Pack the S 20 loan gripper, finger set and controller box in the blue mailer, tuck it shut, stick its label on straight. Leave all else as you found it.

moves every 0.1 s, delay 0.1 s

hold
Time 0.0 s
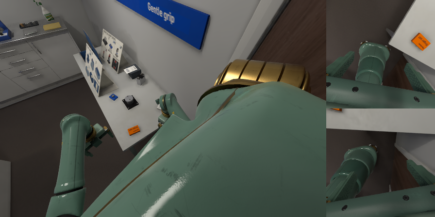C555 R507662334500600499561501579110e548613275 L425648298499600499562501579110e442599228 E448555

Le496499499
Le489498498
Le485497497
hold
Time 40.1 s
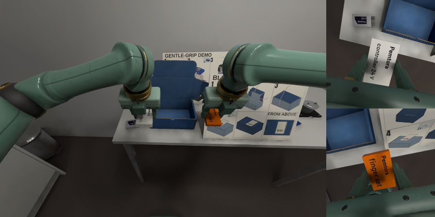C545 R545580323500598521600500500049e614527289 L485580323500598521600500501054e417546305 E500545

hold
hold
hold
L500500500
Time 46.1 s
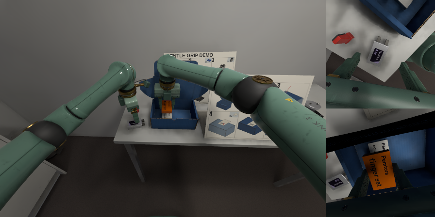C545 R505607360501600500600499499049e557544309 L466606347501600502534501406086e418573297 E500545

R501530500 L492504497499510501500e493499498
R501522499 L495502499
R500516499500500500512
R500508500 L501500499500500500500
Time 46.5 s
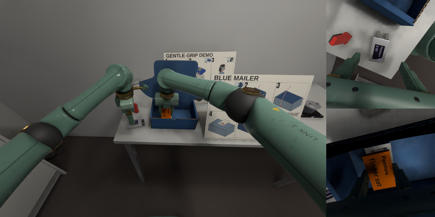C545 R505619360500600500600500499049e555552308 L463608347500600500523500403086e415573296 E500545

hold
hold
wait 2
R501494499 L499503500500500498500
R500486499 L498508501501500495493
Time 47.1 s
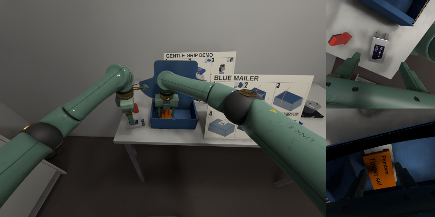C545 R505621360500600500600500499061e554553307 L463608347500600500523500403086e415573296 E500545

R500477500 L497514502502500492500
R500470500 L497517502503501490495
R500467499 L497514502503501491500
R500469499 L497510502502500494500
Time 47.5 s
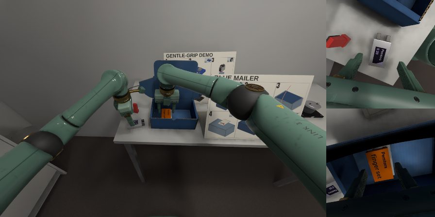C545 R505612360500600500600500499061e556549308 L462613348511599502522500402076e414580292 E500545

R500476499
R500484499
R500492499
L500500499500500499500
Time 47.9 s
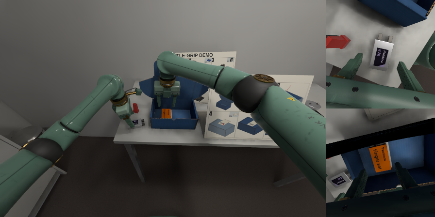C545 R505602360500600500600500499061e557543309 L462616348517599504522500402076e413583289 E500545

hold
hold
L501504500
L502510500
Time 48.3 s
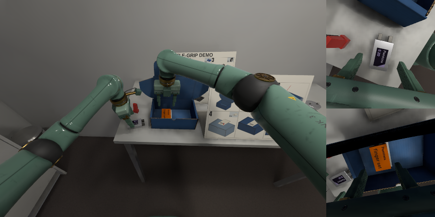C545 R505601360500600500600500499061e557543309 L462616348518598504522500402076e413583289 E500545

L504516500
L504518500
L503516500
L502512500e506508496
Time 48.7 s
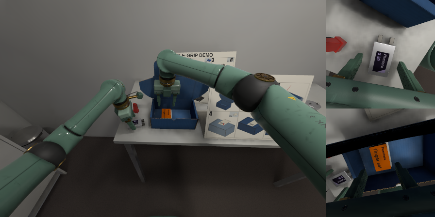C545 R505601360500600500600500499061e557543309 L463622348518598503522499402076e415586288 E500545

hold
hold
L500499499
L500500499500499501460
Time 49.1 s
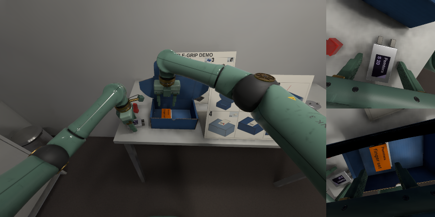C545 R505601360500600500600500499061e557543309 L463626348517598503522499402076e417588287 E500545

L500500499500499500460
L501499500501500500460
L500499500500501500460
L500499499500500500490
